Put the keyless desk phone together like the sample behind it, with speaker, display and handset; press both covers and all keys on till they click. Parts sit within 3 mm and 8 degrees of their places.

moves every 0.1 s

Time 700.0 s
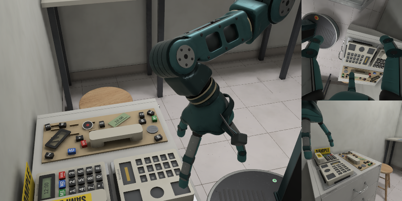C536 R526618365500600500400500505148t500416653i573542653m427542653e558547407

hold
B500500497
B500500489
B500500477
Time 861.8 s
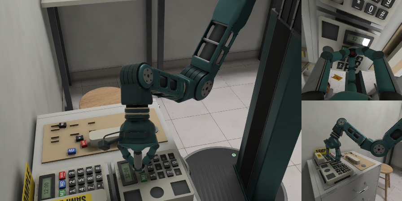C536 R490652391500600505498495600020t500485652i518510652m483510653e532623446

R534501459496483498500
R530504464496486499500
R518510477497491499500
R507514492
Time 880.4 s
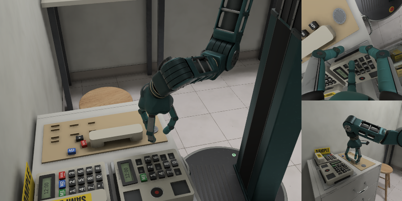C536 R501651426500600500569500427045t500469653i527515653m474515653e553606461

R494502556
R495509550
R495517541500501500500
R497520524
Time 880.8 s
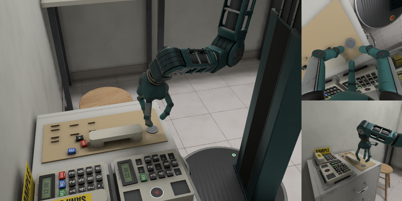C536 R500656446500600500567500426045t500469653i527515653m473515653e560610474

R499517509
R500510502
hold
hold
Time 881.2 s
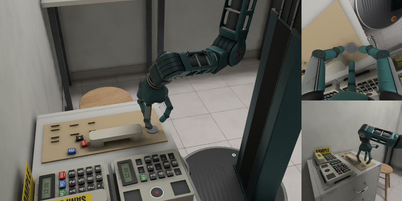C536 R499659447500600500567500426045t500469653i527515653m473515653e561610476

hold
R499509499
R499517499500499500500
R499517500
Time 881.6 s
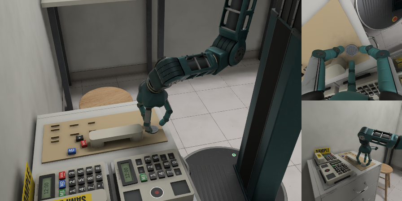C536 R499664447500600500568500427045t500469653i527515653m473515653e561610476

R500513500
R501507500
hold
R500500500
Rt500503500i497498500m503498500
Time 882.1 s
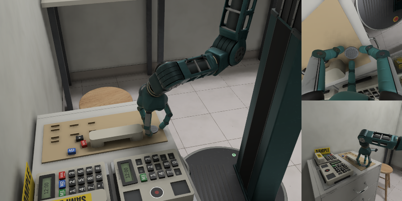C536 R499667447500600500568500427045t500469653i527515653m473515653e562610476

Rt500505500i495497500m505497500
Rt500505500i495497500
Rt500505500i495497500m505497500
Rt500505500i495497500m505497500
